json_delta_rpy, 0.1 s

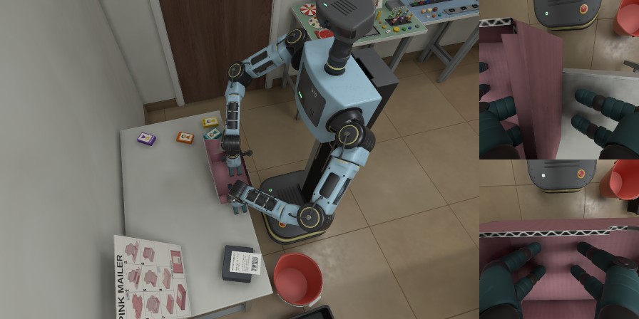R 402 -28 816, 0 0 -100, 3 100 0, 46, tips 19 -31 130, 19 31 130, -19 24 129, -19 -28 129. L 427 125 807, 0 -28 -96, 1 96 -28, 33, tips 19 25 111, 19 -24 110, -19 -24 110, -19 23 110. Base. Camera 541 646 2016, -13 -51 -85, -97 26 -1

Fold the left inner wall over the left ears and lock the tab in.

{"right": {"position": {"x": 0.0, "y": 0.5, "z": 0.0}, "grip": 0.31, "thumb": {"thumb_x": 0.0, "thumb_y": -2.3, "thumb_z": 0.5}, "index": {"index_x": 0.0, "index_y": 3.7, "index_z": 1.0}, "middle": {"middle_x": 0.0, "middle_y": 3.4, "middle_z": 1.2}, "ring": {"ring_x": 0.0, "ring_y": -2.8, "ring_z": 0.8}}, "left": {"position": {"x": -0.1, "y": -1.7, "z": 0.7}, "rotation": {"roll": -2.5, "pitch": 0.1, "yaw": 0.0}, "grip": 0.26, "index": {"index_x": 0.0, "index_y": 0.9, "index_z": 0.0}}}
